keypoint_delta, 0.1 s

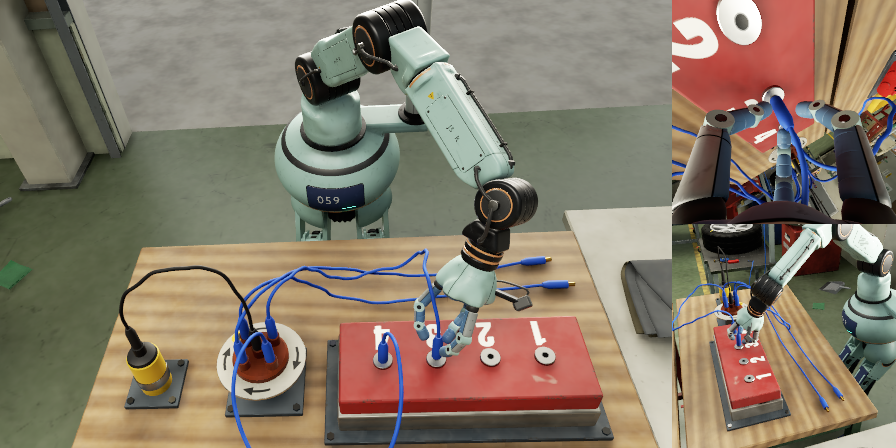R 113 807 555, -38 86 -33, -65 -51 -57, 33, tips 0 -24 147, 21 12 147, -22 13 147. Base. Camera 960, -5 69 72, 100 7 0

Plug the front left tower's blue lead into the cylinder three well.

R489485490516504515519518516i500500500m501499500 B500500500
